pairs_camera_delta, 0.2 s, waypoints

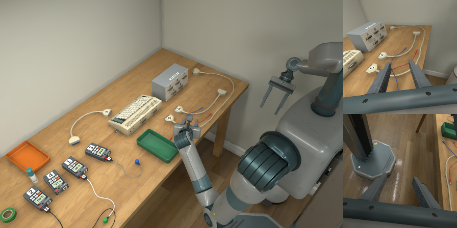R 522 -27 1497, -42 88 21, -81 -47 35, 72. L 103 39 1475, 19 -30 93, 98 13 -16, 50. Base. Camera 1181, 0 -71 -70

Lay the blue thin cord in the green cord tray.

R: position x=-36 y=-6 z=+9 rotation rx=-5.1 ry=+7.4 rz=+8.2 grip=-4 | L: position x=-15 y=-19 z=+61 rotation rx=-8.6 ry=-2.1 rz=+0.7 grip=-13 | base forward=+0 left=+0 turn_left=+0.0
